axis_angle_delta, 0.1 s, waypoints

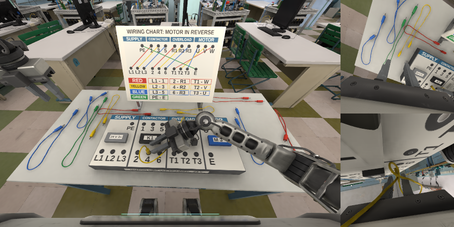R 294 60 88, -24 85 -47, -96 -28 -1, 21. L 416 409 229, 6 0 -100, 19 -98 1, 36. Base. Head 0 50. Camera 117 0 494, 64 0 -77, 0 -100 0

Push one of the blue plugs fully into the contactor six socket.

right position: 1.0 -3.0 2.0; rotation: 0.75 -0.63 -0.21 0.4; gripper: 2.2
left position: 1.0 1.5 -1.0; rotation: -0.10 -0.26 0.96 15.1; gripper: 2.1
base: 0.1 0.0 0.0
head: -0.1 -0.1
